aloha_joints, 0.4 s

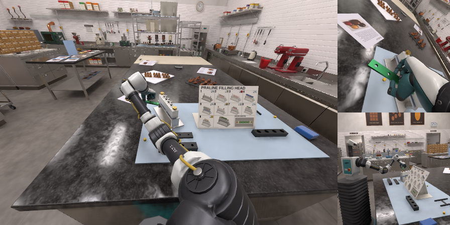R joints 52 33 71 -10 -103 51, 524 -579 161, 1 -1 -100, 23 -97 1, 10, tips 17 29 107, 18 64 108, 7 45 65, -10 42 57, -22 41 52. Torso joints 346. Base. Head -58 34. Camera 57 -81 563, 41 -70 -58, -85 -53 3
[0.916, 0.574, 1.246, -0.168, -1.793, 0.883, 0.11, 0.017, 0.029, 0.107, 0.018, 0.064, 0.108, 0.007, 0.045, 0.065, -0.010, 0.042, 0.057, -0.022, 0.041, 0.052, 0.346, 0.000, 0.000, 0.000, -1.016, 0.599]

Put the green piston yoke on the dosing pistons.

[1.014, 0.624, 1.097, -0.276, -1.872, 1.045, 0.00, 0.017, 0.031, 0.105, 0.019, 0.059, 0.106, 0.007, 0.045, 0.065, -0.011, 0.042, 0.057, -0.021, 0.041, 0.052, 0.346, 0.000, 0.000, 0.000, -1.016, 0.599]
